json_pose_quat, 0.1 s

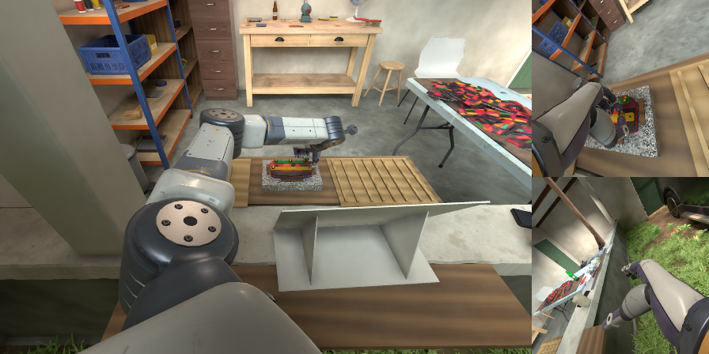R 496 -314 282, 69 66 -30, 69 -72 -1, 96, tips 15 -12 123, 21 106 124, 4 106 125, -13 107 122, -28 104 102. L 546 619 72, -1 0 -100, -5 -100 0, 2, tips 18 -34 106, 20 -57 108, 7 -45 62, -10 -43 55, -22 -42 50. Base. Head 62 41. Camera 89 74 619, 35 67 -66, 89 -46 0
{"right": {"position": [0.496, -0.314, 0.282], "rotation": [0.225, -0.748, -0.298, -0.548], "gripper": 0.096, "thumb": [0.015, -0.012, 0.123], "index": [0.021, 0.106, 0.124], "middle": [0.004, 0.106, 0.125], "ring": [-0.013, 0.107, 0.122], "little": [-0.028, 0.104, 0.102]}, "left": {"position": [0.546, 0.619, 0.072], "rotation": [0.001, -1.000, 0.027, 0.003], "gripper": 0.002, "thumb": [0.018, -0.034, 0.106], "index": [0.020, -0.057, 0.108], "middle": [0.007, -0.045, 0.062], "ring": [-0.010, -0.043, 0.055], "little": [-0.022, -0.042, 0.050]}, "base": [0.000, 0.000, 0.000], "head": [1.090, 0.722]}

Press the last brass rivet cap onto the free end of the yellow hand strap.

{"right": {"position": [0.496, -0.313, 0.282]}, "left": {"position": [0.552, 0.615, 0.072], "rotation": [0.001, -1.000, 0.027, 0.002], "gripper": 0.000, "thumb": [0.019, -0.042, 0.103], "index": [0.020, -0.049, 0.104], "middle": [0.007, -0.046, 0.062], "ring": [-0.010, -0.044, 0.055]}}
